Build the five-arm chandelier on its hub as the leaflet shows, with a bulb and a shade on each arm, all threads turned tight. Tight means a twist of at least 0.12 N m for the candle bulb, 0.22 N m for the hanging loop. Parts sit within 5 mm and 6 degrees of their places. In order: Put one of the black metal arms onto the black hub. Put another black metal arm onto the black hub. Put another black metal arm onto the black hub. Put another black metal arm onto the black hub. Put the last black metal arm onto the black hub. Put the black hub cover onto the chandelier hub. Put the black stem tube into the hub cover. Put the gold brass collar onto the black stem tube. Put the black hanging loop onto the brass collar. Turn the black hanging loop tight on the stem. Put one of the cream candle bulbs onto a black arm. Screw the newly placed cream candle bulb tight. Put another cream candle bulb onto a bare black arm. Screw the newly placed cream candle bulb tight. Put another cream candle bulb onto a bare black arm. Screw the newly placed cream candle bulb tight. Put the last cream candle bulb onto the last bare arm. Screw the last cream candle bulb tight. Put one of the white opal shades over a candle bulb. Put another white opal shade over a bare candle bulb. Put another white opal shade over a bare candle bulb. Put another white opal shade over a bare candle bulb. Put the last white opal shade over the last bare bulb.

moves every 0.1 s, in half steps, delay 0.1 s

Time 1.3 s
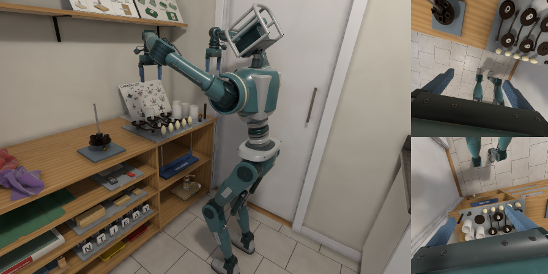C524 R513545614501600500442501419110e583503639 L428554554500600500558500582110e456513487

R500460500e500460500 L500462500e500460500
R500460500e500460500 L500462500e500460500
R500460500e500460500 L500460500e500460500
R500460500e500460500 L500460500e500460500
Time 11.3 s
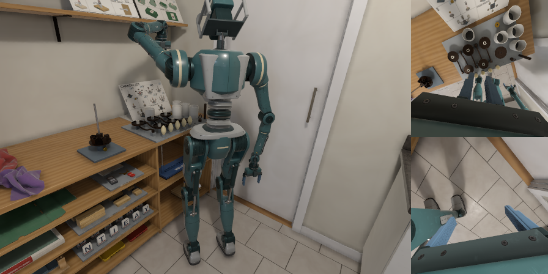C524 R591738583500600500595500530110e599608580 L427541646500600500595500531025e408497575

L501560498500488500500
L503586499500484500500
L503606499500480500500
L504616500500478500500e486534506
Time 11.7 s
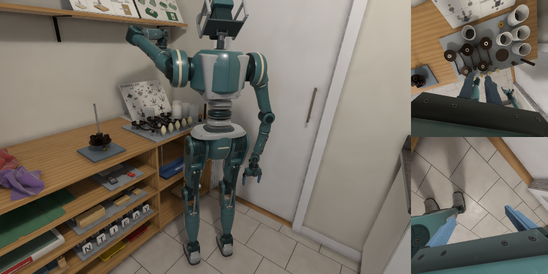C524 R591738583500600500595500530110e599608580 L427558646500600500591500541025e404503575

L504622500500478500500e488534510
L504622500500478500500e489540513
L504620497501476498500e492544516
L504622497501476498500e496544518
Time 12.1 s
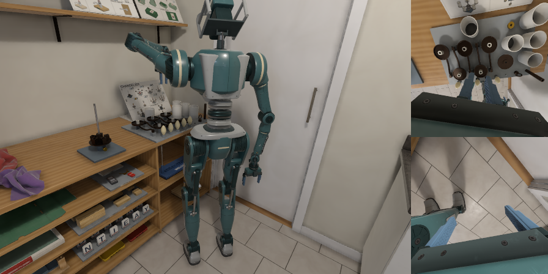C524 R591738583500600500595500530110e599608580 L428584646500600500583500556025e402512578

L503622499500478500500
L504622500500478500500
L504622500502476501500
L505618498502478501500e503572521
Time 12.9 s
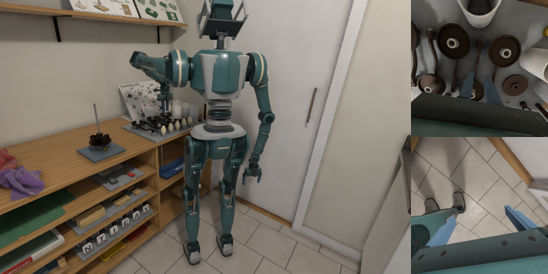C524 R591738583500600500595500530110e599608580 L430630645500600500563500578025e404535587

L500518500
L500506500500498500500
L500502500
hold
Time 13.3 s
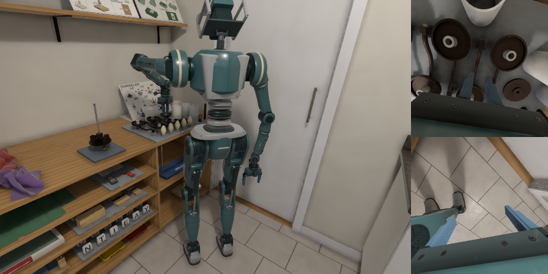C524 R591738583500600500595500530110e599608580 L430633645500600500561500579025e405536588

hold
hold
L486502502
L472504507500498500500
L471518506
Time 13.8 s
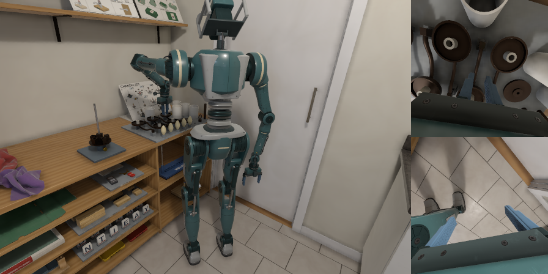C524 R591738583500600500595500530110e599608580 L427633645500600500560500580025e404537587

L480534504
L492554503
L499566502
L500560500
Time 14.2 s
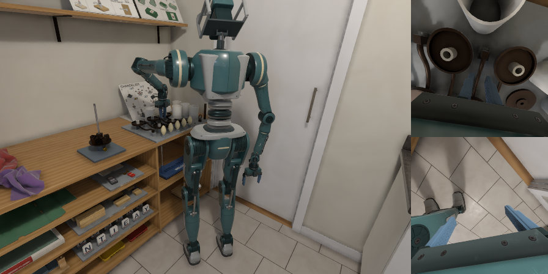C524 R591738583500600500595500530110e599608580 L425644646500600500560500580025e406544589

L500542500
L500522500
hold
hold
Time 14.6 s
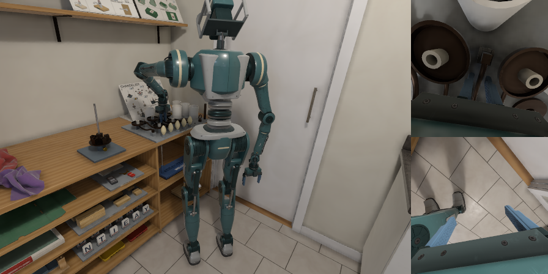C524 R591738583500600500595500530110e599608580 L425649646500600500560500580025e408548590

L500500500500500500475
hold
hold
hold
hold
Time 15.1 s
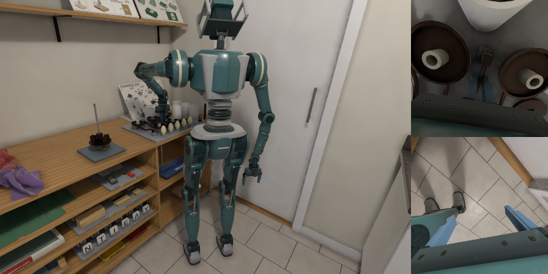C524 R591738583500600500595500530110e599608580 L425650646500600500560500580011e408548590

hold
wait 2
L500488500
L500474500
L500448500
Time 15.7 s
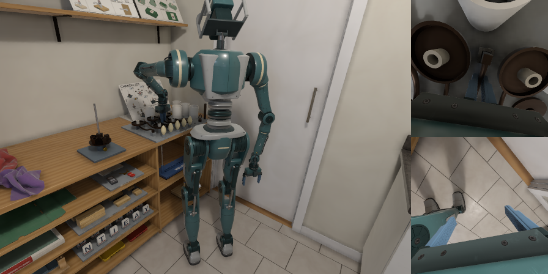C524 R591738583500600500595500530110e599608580 L425647646500600500560500580010e407547589

L501428498
L500416500e482446487
L498422499e486450487
L498440499e490464488
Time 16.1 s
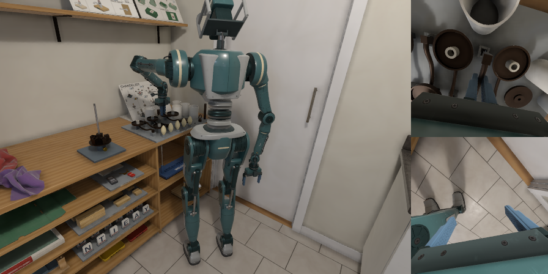C524 R591738583500600500595500530110e599608580 L425631646500600500560500580010e403536586

L500464500e495480493
L502484501
L500494500
hold
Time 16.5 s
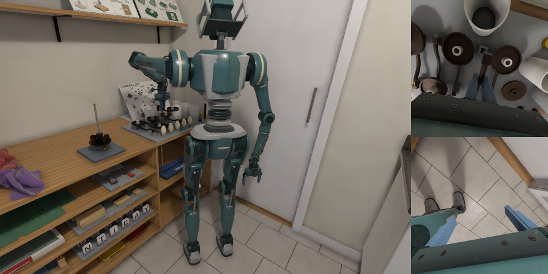C524 R591738583500600500595500530110e599608580 L425626646500600500560500580010e403534585

hold
B499500501
B498503508
B497509520
B495515535
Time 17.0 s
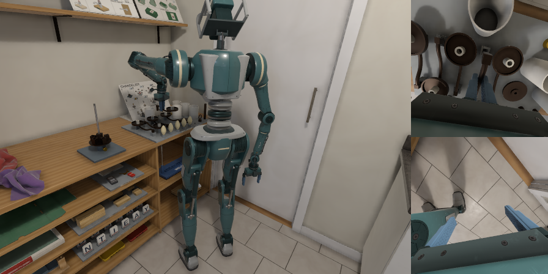C524 R589738584499600500595501532110e597608580 L421626643499600500558500581010e400534581

L496500498499500497500 B492521549
B490525560
B488528568
B487530572
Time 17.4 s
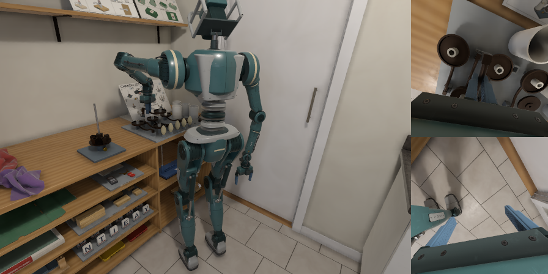C524 R572738587500600500588500548110e581608586 L397626617500600500544500590010e387534554

B487531575
L501500498 B487530574
B488528569
B489526562
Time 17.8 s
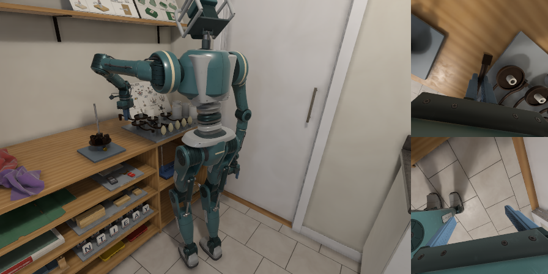C524 R550738588500600500576500565110e559608588 L372627579501600500523500597010e377534515

B492521551
B494516540
B496510526
hold
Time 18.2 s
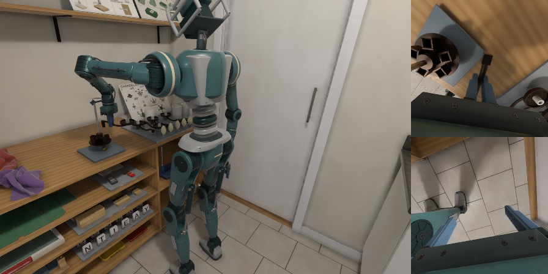C524 R538738586500600500567500574110e547608588 L363627556501600500511500599010e375534493

hold
hold
hold
hold
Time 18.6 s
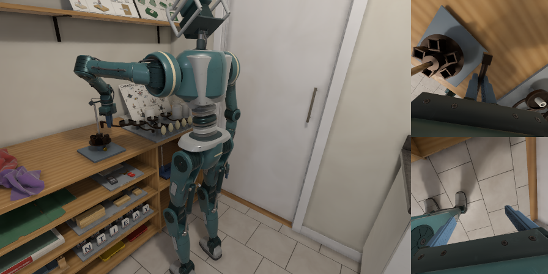C524 R538738587500600500567500574110e547608588 L363626556500600500511500599010e375534493

L511496492500504500500
L524492483500508500500
L543486466500514500500
L560480449499522497500e494492439
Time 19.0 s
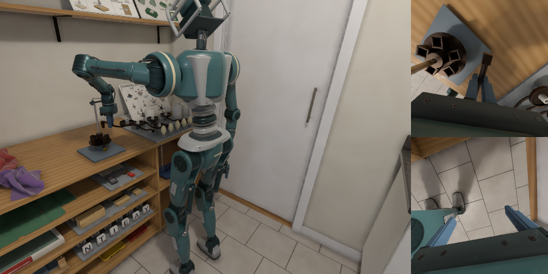C524 R538738587500600500567500574110e547608588 L368625552500600500517500599010e374532488

L567474430499530497500
L563470415498534499500
L539468406500536500500e507492394
L510472402499536497500e515508387
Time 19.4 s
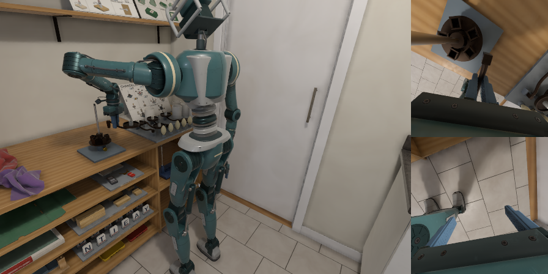C524 R538738587500600500567500574110e547608588 L380619536500600500540500592010e374530470

L479480405499532497500
L463492420498528499500
L469512445498522499500
L482530469498516499500e507522477
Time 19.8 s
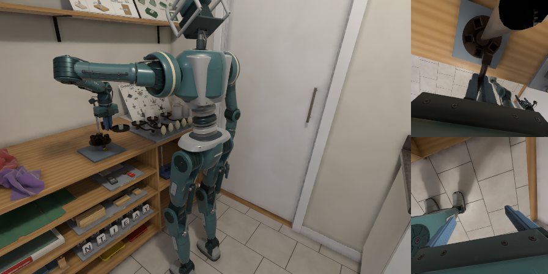C524 R538738587500600500567500574110e547608588 L375617519500600500558499581010e379532451

L493534488498508499500e501522494
L497528496
L500516500
L500508500500500500500
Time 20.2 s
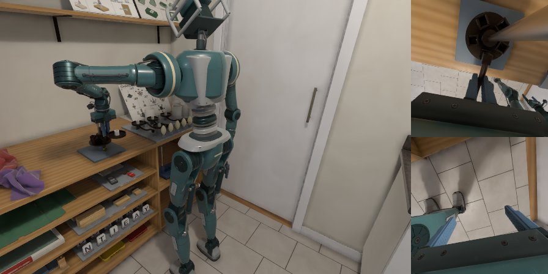C524 R538738587500600500567500574110e547608588 L374623518501600500561500579010e379535451

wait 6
L502498501
hold
hold
hold
L502502501
L504506500
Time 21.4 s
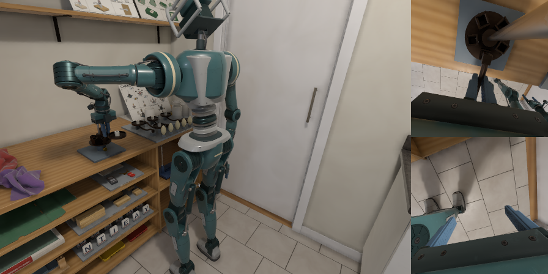C524 R538738587500600500567500574110e547608588 L374624518500600500561500579010e379535451

L507508499
L507508499
L504510500
L502510501
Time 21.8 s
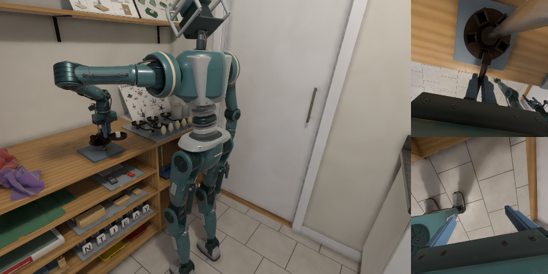C524 R538738587500600500567500574110e547608588 L375625518500600500561500579010e378536452

L500510500
L500510500
L500512500
L500512500
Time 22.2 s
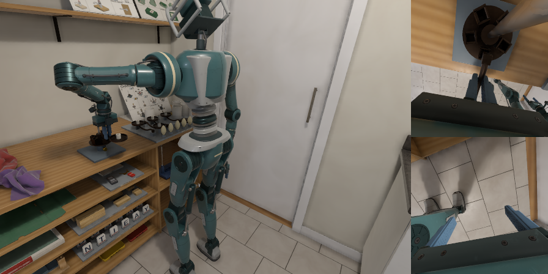C524 R538738587500600500567500574110e547608588 L375628518500600500561500579010e378537453

L500510500500500500500
L500510500
L500510500
L500512500
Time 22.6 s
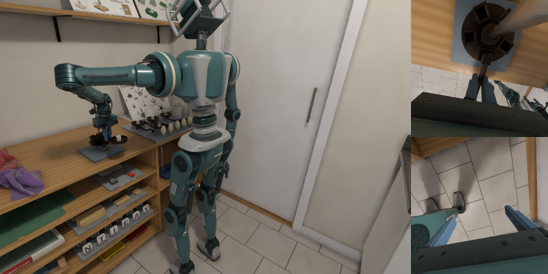C524 R538738587500600500567500574110e547608588 L375630518500600500561500579010e378538453

L500512500
L500510500
L500510500
L500510500
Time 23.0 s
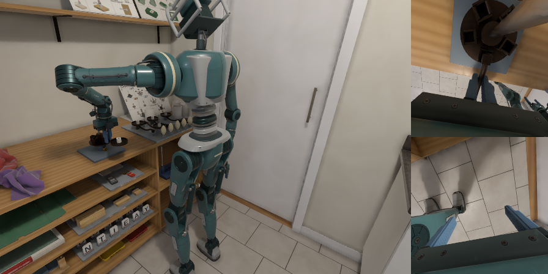C524 R538738587500600500567500574110e547608588 L375633518500600500561500579010e377539454

L502510501
L502510501
L502510501
L500498500
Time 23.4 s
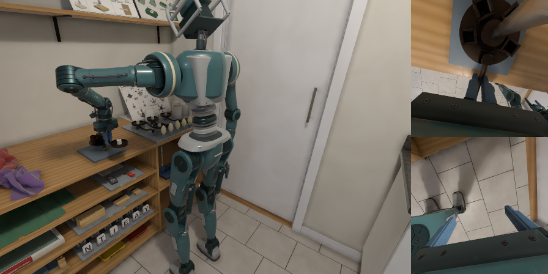C524 R538738587500600500567500574110e547608588 L375635518500600500561500580010e377540455

L502498501
hold
hold
hold
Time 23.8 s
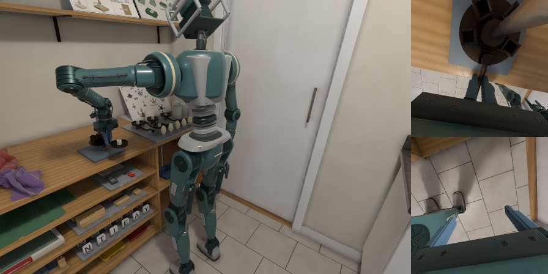C524 R538738587500600500567500574110e547608588 L375635518500600500561500580010e377540455

hold
L501500503500500500515
hold
L501500503500502500500
hold
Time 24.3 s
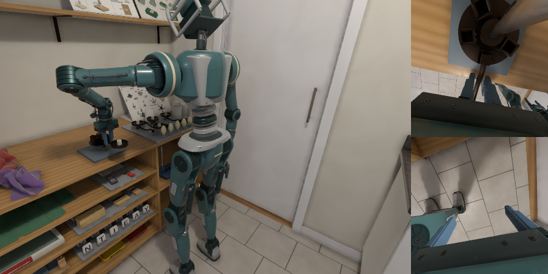C524 R538738587500600500567500574110e547608588 L375635518500600500561500579025e377540455

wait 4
L499500497
hold
L498500499
hold
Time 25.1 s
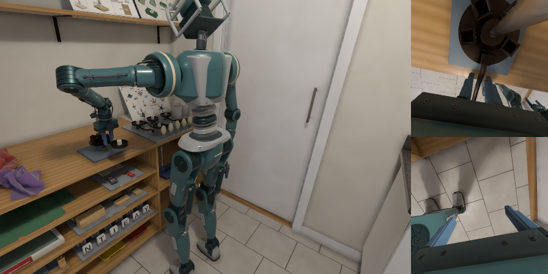C524 R538738587500600500567500574110e547608588 L375635518500600500561500579025e377540455

hold
L501484498
L501466498500498500500
L501440498
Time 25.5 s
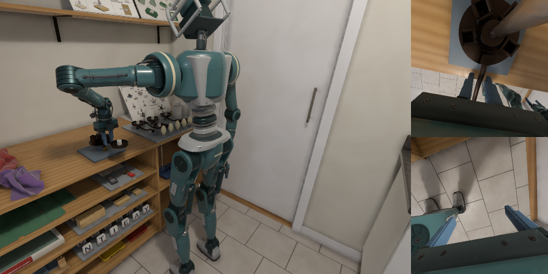C524 R538738587500600500567500574110e547608588 L375633518500600500561500579025e378538453

L500426500500496500500
L503432508500480500500
L509454522498460499500
L517476548498434499500
